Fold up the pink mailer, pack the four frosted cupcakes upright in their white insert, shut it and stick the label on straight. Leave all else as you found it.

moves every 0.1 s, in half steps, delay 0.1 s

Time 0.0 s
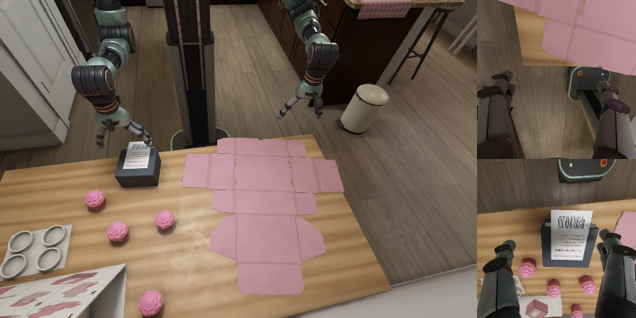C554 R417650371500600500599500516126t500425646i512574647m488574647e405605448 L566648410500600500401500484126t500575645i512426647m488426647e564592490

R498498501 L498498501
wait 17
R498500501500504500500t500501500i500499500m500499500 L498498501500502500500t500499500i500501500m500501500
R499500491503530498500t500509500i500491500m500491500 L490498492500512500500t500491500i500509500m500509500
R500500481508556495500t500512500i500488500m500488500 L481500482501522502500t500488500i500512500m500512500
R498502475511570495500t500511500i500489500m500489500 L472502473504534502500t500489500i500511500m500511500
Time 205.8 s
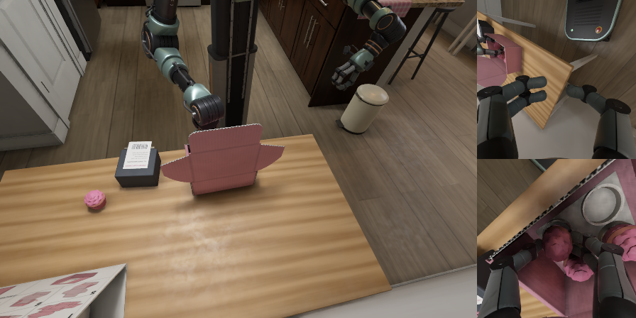C554 R481668371493600503593508465039t500472645i512528646m488527646e443600436 L600632431450582472572558539026t500522629i512479630m488479630e619580526

hold
R498502501
hold
hold
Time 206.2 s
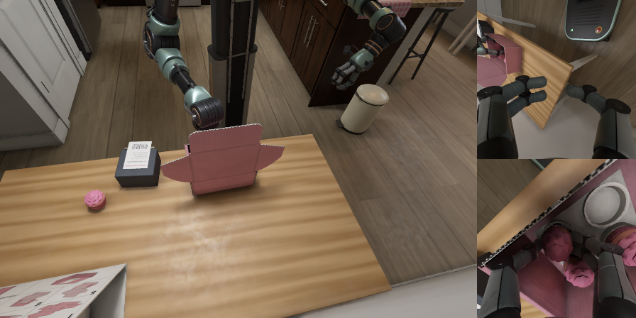C554 R481670371493600502593508465039t500472645i512528646m488527646e443601436 L600632431450582472572558539026t500522629i512479630m488479630e619580526

R500500500t500508498i500493499m500495499
R502500499t500503500i500498500m500498500
R502500499t500499500i500501500m500501500
Rt500498500i500502500m500502500
Rt500497500i500503500m500503500
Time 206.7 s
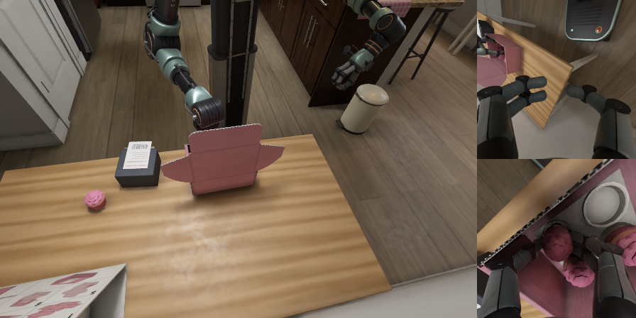C554 R481670371492600503593508465042t500470646i512530647m488529647e444601436 L600632431450582472572558539026t500522629i512479630m488479630e619580526

Rt500496500i500504500m500504500
Rt500492500i500507500m500507500
Ri500505500
Rt500496500
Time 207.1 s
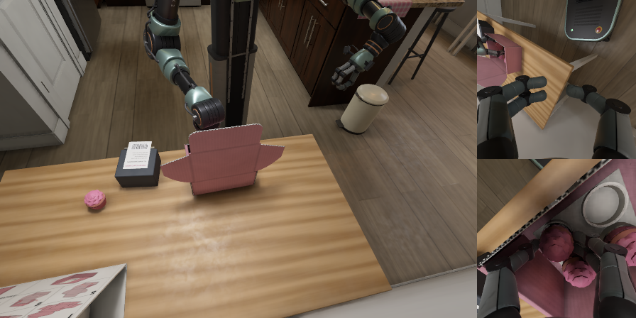C554 R481670370493600503593508465052t500464646i512534647m488534647e444601436 L600632431450582472572558539026t500522629i512479630m488479630e619580526

Rt500499500
hold
hold
R498488501
R498474501
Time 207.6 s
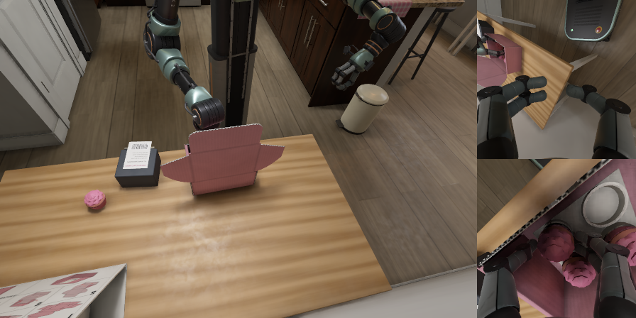C554 R481670370493600503593508465057t500462646i512536647m488536647e444601436 L600632431450582472572558539026t500522629i512479630m488479630e619580526

R498464501
R497456499
R498442501
R493432500500502500500
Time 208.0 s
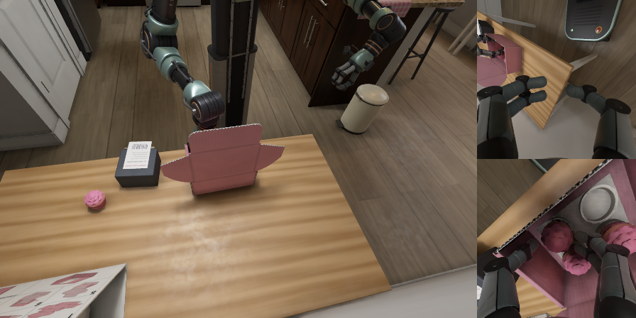C554 R481663370493600502593508465057t500462646i512536647m488536647e441600435 L600632431450582472572558539026t500522629i512479630m488479630e619580526

R467434490503510505500
R435440481507520510500
R410458473509526513500
R399476470510528515500
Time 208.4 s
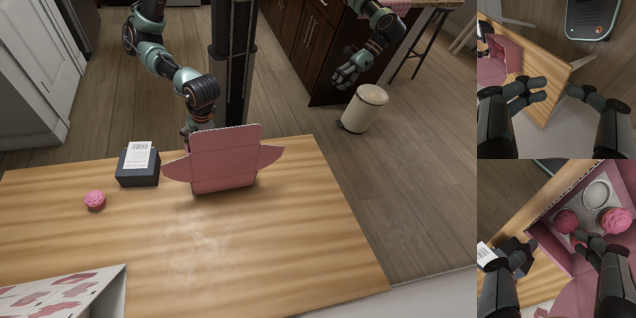C554 R472648368488599506589513457057t500462646i512536647m488536647e422589421 L600632431449582472572558539026t500522629i512479630m488479630e619580526

R395488468510530515500
R397496467509530513500
R401504462508528512500
R402508456507528510500
